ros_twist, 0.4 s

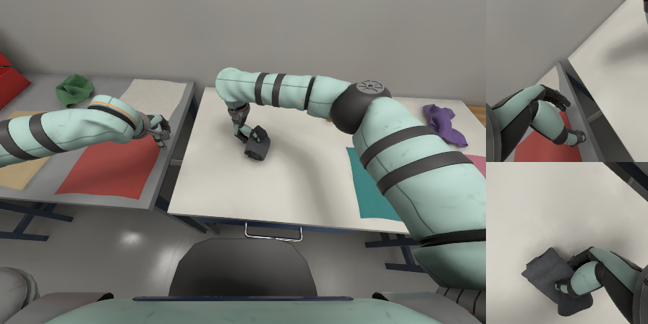R 498 -42 858, -25 -75 -61, 20 57 -80, 9, tips 15 28 105, 20 50 106, 4 50 105. L 475 243 903, 0 0 -100, -100 -10 0, 50, tips 13 -8 104, 18 -71 105, 4 -71 105. Base. Head 0 50. Camera 159 1 1305, 50 0 -87, 0 -100 0

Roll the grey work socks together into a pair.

right_twist: {linear: {x: 0.000, y: 0.001, z: 0.005}, angular: {x: 0.07, y: -0.03, z: 0.00}}
right_gripper: {position: 0.021}
right_thumb: {thumb_x: -0.004, thumb_y: -0.029, thumb_z: 0.003}
right_index: {index_x: -0.002, index_y: 0.022, index_z: 0.001}
right_middle: {middle_x: 0.000, middle_y: 0.019, middle_z: 0.000}
left_twist: {linear: {x: 0.000, y: 0.000, z: 0.000}, angular: {x: 0.00, y: 0.00, z: 0.00}}
left_gripper: {position: 0.050}
left_thumb: {thumb_x: 0.000, thumb_y: 0.000, thumb_z: 0.000}
left_index: {index_x: 0.000, index_y: 0.000, index_z: 0.000}
left_middle: {middle_x: 0.000, middle_y: 0.000, middle_z: 0.000}
cmd_vel: {linear: {x: 0.000, y: 0.000}, angular: {z: 0.000}}
head: {pan: 0.00, tilt: 0.00}
